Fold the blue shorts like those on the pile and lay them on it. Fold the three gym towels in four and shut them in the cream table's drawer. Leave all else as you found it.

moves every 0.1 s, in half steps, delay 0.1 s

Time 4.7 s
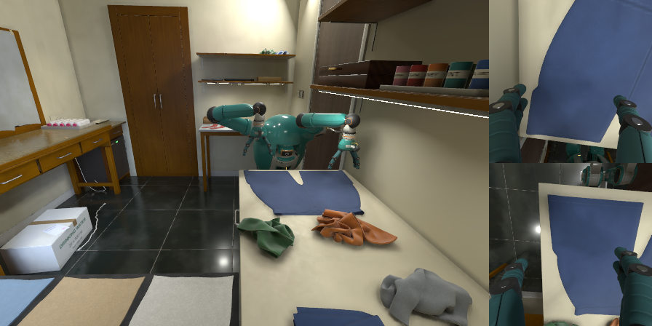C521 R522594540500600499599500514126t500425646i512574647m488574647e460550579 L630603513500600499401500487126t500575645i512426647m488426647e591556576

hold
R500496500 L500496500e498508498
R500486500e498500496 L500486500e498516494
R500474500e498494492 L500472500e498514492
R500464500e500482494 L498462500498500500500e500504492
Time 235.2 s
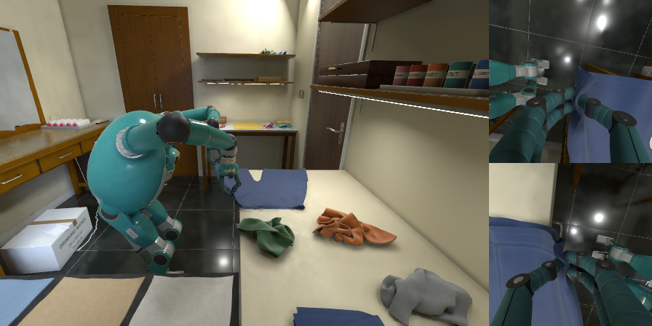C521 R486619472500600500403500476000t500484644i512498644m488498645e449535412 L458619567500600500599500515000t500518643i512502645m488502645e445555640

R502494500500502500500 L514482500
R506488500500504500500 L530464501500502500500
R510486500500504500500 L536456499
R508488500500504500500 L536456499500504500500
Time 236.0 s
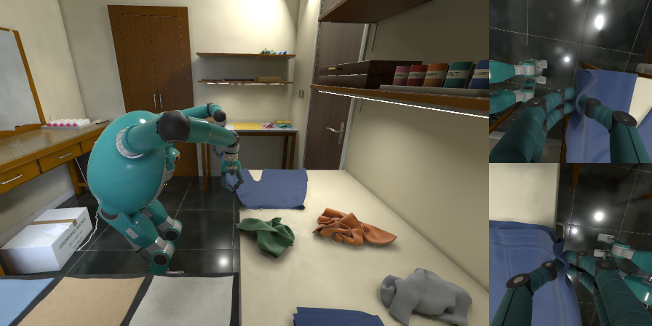C521 R488615472500600500402500481000t500484644i512498644m488498645e449534412 L469606567500600500599500513000t500518643i512502645m488502645e446550638

R508488500500504500500 L536458499500502500500
R510488500500506500500 L536458501500504500500
R512488500 L538466501
R512488498500504500500 L542472499500504498500e510488486
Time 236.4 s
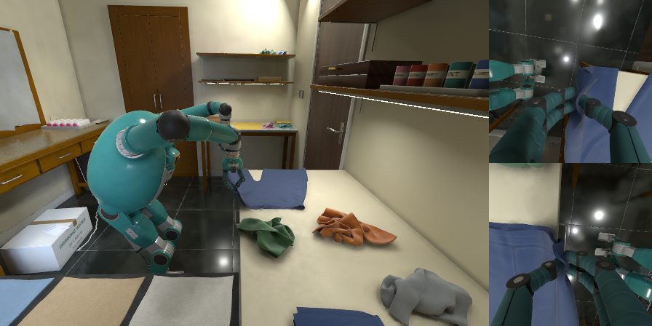C521 R490612472500600500401500484000t500484644i512498644m488498645e449533413 L477596566499600500599501510000t500518643i512502645m488502645e448547635

R514488498500506500500 L544474499e513488482
R514488500 L542474499500504500500e513488482
R514488500500504500500 L542474501500504500500
R512490498500504500500 L542476501
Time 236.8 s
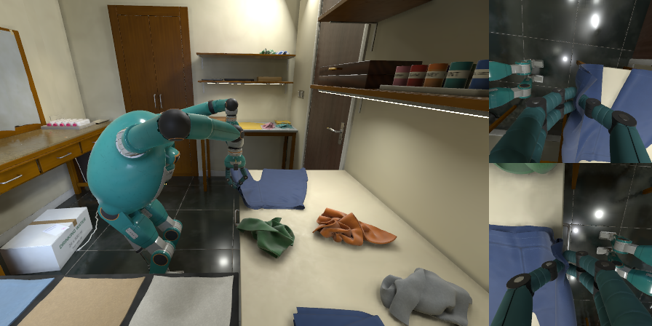C521 R493609472500600500401500488000t500484644i512497644m488498645e450532414 L486590566500600500600500508000t500518643i512502645m488502645e451545632

R514488500500506498500 L544474499500502498500
R512490500 L540476499500504498500
R508494500500502500500 L524486501
hold
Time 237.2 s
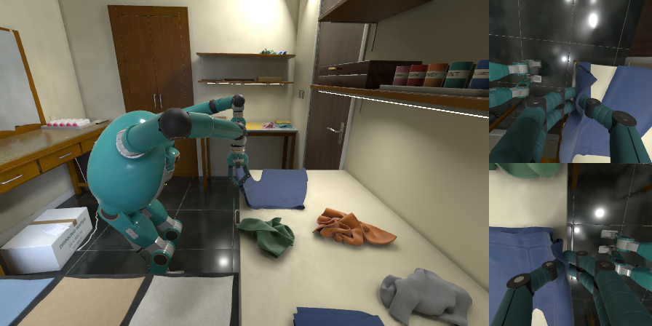C521 R496607472500600500400500491000t500484644i512497644m488498645e450532415 L495585566500600500600500505000t500518643i512502645m488502645e454543627

L500500500
hold
hold
hold
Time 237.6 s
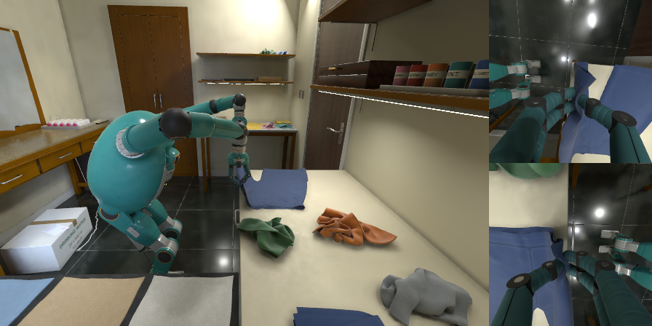C521 R496607472500600500400500491000t500484644i512497644m488498645e450532415 L496584566500600500600500505000t500518643i512502645m488502645e455543627

B503500500
B513500500
B527500500
L508504500500500502500 B540500499
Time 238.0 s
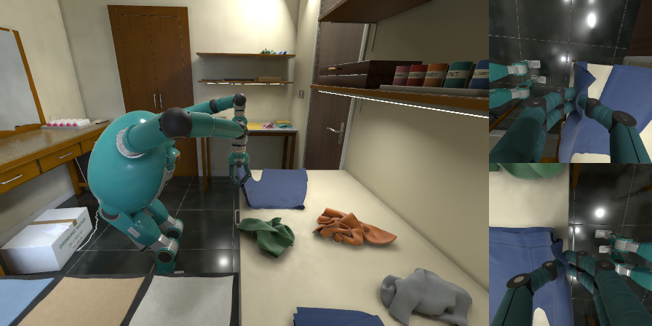C521 R497606472501600500400501491000t500484644i512497644m488498645e452532415 L497584566501600500600499505000t500518643i512502645m488502645e457543627

B551500499
B558500499
B559500499
B556500499
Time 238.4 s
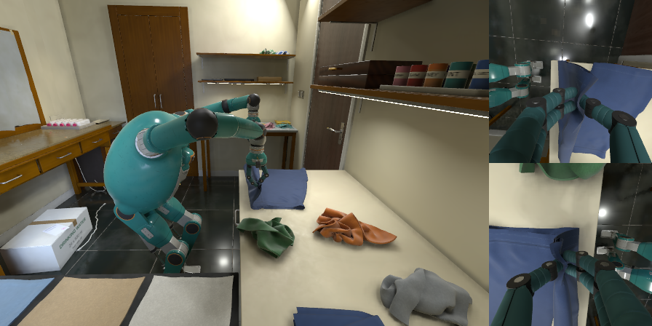C521 R519607472500600500400500492000t500484644i512497644m488498645e473532415 L519584566500600500600500505000t500518643i512502645m488502645e478543627

B549500500
B539500500
B526499499
B512499499
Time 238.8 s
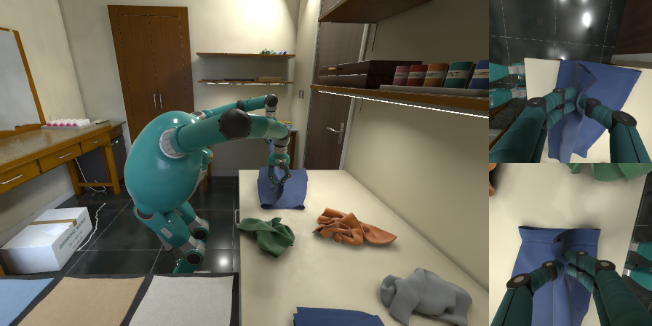C521 R542607473500600500400500492000t500484644i512497644m488498645e495532415 L542585567500600500600500505000t500518643i512502645m488502645e500543627

hold
hold
L498498502
hold
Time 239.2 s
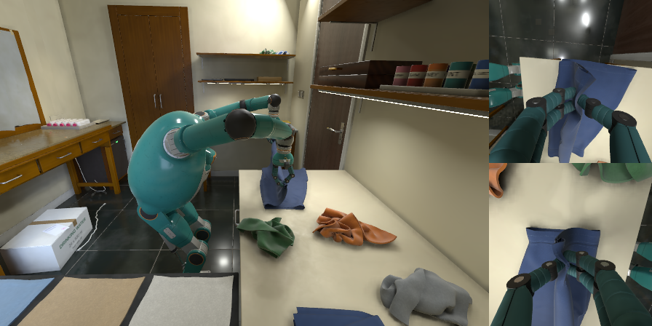C521 R543607472500600500400500492000t500484644i512497644m488498645e498532415 L544584566500600500600500504000t500517643i512502645m488502645e503543627

hold
hold
hold
hold
